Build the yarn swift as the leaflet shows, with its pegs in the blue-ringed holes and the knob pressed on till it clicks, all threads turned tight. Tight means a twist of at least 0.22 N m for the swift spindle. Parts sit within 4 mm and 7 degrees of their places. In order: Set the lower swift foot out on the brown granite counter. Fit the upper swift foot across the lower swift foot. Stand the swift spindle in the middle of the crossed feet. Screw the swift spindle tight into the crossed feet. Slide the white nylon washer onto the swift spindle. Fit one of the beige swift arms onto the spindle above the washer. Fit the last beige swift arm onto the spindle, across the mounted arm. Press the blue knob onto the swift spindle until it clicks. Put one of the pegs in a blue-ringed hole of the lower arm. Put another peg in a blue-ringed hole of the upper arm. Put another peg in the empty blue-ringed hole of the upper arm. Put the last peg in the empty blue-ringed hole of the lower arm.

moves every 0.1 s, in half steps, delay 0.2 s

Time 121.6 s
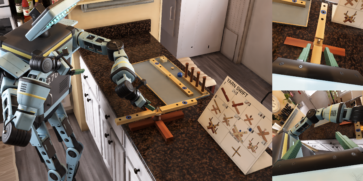C536 R431702590552540576565538435110e379738504 L524772598565571526537500407044e474722657

L527506597500532500500
L523508597500532502500
L523508595500532502500
L525508597500532500500
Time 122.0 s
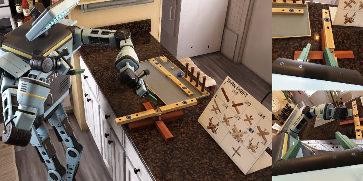C536 R431702590552540576565538435110e379739504 L529772618569571511516500401044e484718683

L523508597500530500500e487494632
L523508595498530500500e476494626
L523508595498532500500e466498626
L523510595500532500500e458502619
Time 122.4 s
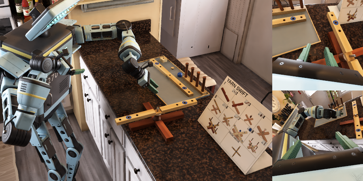C536 R431702590552540576565538435110e379739504 L534773639570571494492500400044e484717712

L523508597500532500500
L522506598500532500500
L521506596500532502500
L522510598500532502500
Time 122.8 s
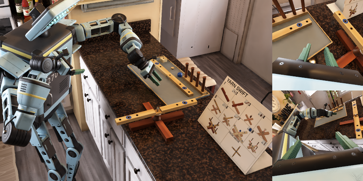C536 R431702590552540576565538435110e379739504 L539775660567571477469499405044e475717738

L521510596500532500500e446498564
L518508588500530500500e454492549
L516506578500526500500e462496537
L515504571500524500500
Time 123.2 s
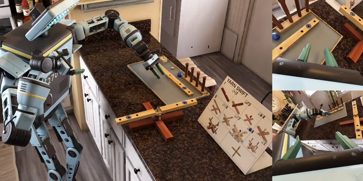C536 R431702590552540576565538435110e379739504 L544777681560571462447499415044e463718755

L513510571500524502500
L515506571500524500500
L515506571500526500500
L513506575500528500500e491526508
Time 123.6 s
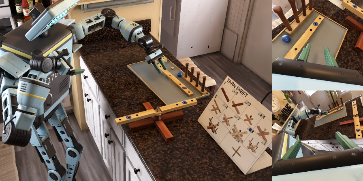C536 R431702590552540576565538435110e379739504 L547778694553571453435499424044e456718762

L514506579500528500500e500526500
L512508579500526500500
L514502569498524498500
L510508555498520500500
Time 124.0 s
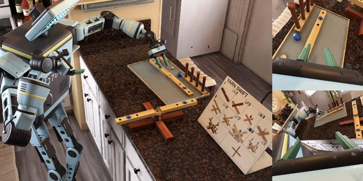C536 R431702590552540576565538435110e379739504 L550779713542571443420499440044e455723763

L509504539500514500500
L504502520500508500500
L501500506
hold
